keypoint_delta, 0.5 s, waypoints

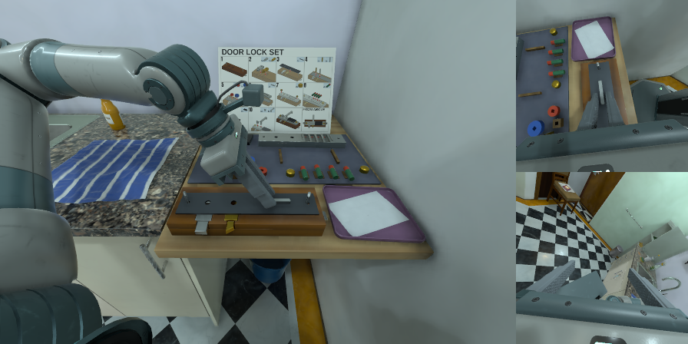R -73 -94 -270, -86 51 -4, -34 -52 78, 128. L 20 292 281, 50 86 1, 0 1 -100, 18. Base. Head 22 39. Camera 348, 0 63 78, 100 0 0

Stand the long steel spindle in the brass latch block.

R500500500500500500500500500 L501494501498500517498500481 B500500500
